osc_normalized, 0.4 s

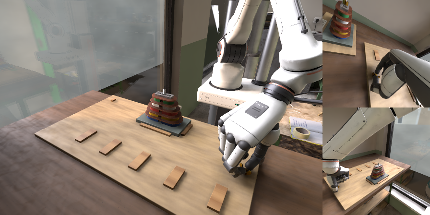R 646 187 15, 0 0 -100, 83 -55 0, 0, tips 24 50 155, 26 80 157, 9 62 98, -14 57 88, -30 56 79. Base. Camera 1054 184 380, -77 -44 -47, -51 86 1

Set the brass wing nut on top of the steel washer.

[0.001, -0.001, 0.029, 0.000, 0.000, 0.000, 1.00, 0.001, 0.013, -0.006, -0.004, -0.012, -0.001, 0.001, 0.007, -0.036, -0.005, 0.005, -0.029, -0.006, 0.009, -0.027, 0.000, 0.000, 0.000]
